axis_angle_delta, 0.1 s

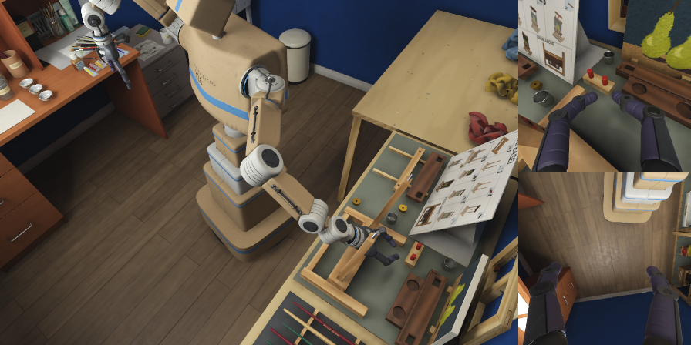R 337 -231 332, 0 0 -100, 0 100 0, 126, tips 0 -74 146, 0 74 147. L 16 829 99, -63 54 -56, 65 76 -2, 21, tips 0 19 146, 0 -19 146. Base. Camera 574 970 1100, -35 -51 -79, -78 63 -6

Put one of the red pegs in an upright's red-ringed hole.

right position: 0.0 0.0 0.0
left position: -1.5 1.4 -1.4; rotation: 0.16 -0.49 -0.86 0.3; gripper: 2.2; thumb: 0.0 0.0 0.0; index: 0.0 0.0 0.0
base: 0.0 0.0 0.0
